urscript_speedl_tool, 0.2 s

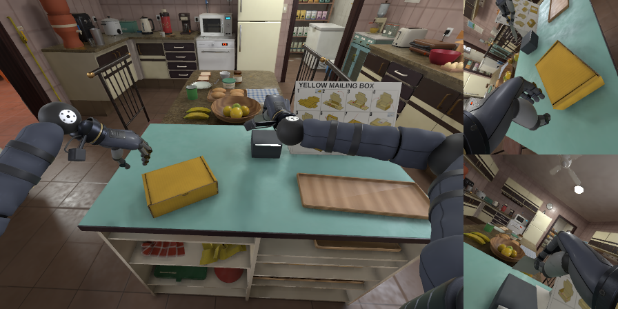R 119 327 620, -9 70 70, 1 -71 71, 0, tips 15 38 124, 17 48 125, 6 45 63, -10 42 56, -22 42 51. L -305 410 448, -10 98 16, -89 -2 -46, 35, tips 15 -22 125, 21 -71 126, 4 -72 125, -12 -73 122, -28 -74 109. Base. Head -19 40. Camera 535, 0 64 77, 100 0 0

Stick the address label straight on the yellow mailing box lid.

speedl(in_tool([0.217, -0.100, -0.057, 0.04, 0.22, -0.10]), a=5) # right
rq_move(254) # right
set_thumb([0.000, 0.000, 0.000]) # right
set_index([0.000, 0.000, 0.000]) # right
set_middle([0.000, 0.000, 0.000]) # right
set_ring([0.000, 0.000, 0.000]) # right
set_little([0.000, 0.000, 0.000]) # right
speedl(in_tool([0.136, 0.009, -0.051, -0.13, 0.87, -0.06]), a=5) # left
rq_move(162) # left
set_thumb([0.000, 0.000, 0.000]) # left
set_index([0.000, 0.000, 0.000]) # left
set_middle([0.000, 0.000, 0.000]) # left
set_ring([0.000, 0.000, 0.000]) # left
set_little([0.000, 0.000, 0.000]) # left
set_base([0.000, 0.000, 0.00])
set_head([0.00, 0.00])
